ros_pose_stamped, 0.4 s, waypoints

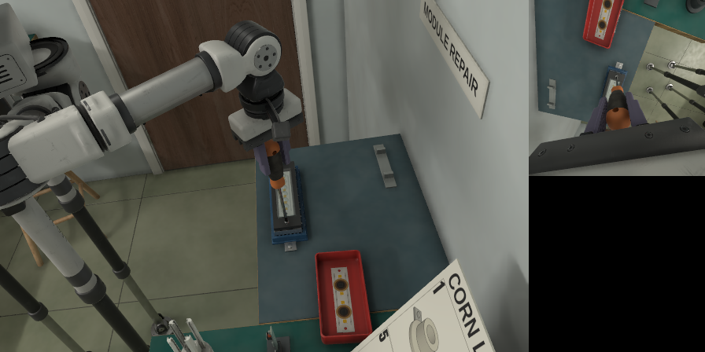R 548 -319 211, 0 1 -100, -99 -11 0, 31. Camera 358 -880 759, 20 69 -70, 89 -43 -16
pose: {position: {x: 0.5481, y: -0.3194, z: 0.2109}, orientation: {x: -0.744, y: 0.668, z: 0.002, w: 0.001}}
gripper: {position: 0.0314}

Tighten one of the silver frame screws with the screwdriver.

pose: {position: {x: 0.5502, y: -0.3205, z: 0.2138}, orientation: {x: -0.453, y: 0.892, z: 0.002, w: 0.001}}
gripper: {position: 0.0218}
